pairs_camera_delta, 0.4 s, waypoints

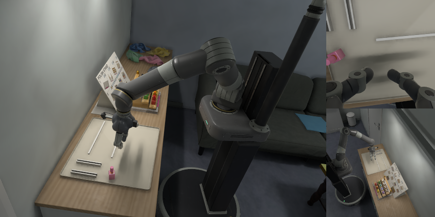R -197 159 1093, -14 78 61, 23 -58 78, 24, tips 0 -25 176, 30 122 159, 0 22 178, -30 125 156. Base. Camera 1687, 13 -81 -57

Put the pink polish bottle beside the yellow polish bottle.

position x=-31 y=+80 z=-85 rotation rx=-0.2 ry=-2.5 rz=-2.6 grip=+1 thumb thumb_x=+0 thumb_y=+0 thumb_z=+0 index index_x=+0 index_y=+3 index_z=-3 middle middle_x=+0 middle_y=+0 middle_z=+0 ring ring_x=+0 ring_y=+0 ring_z=+0 | base forward=+0 left=+0 turn_left=+0.0
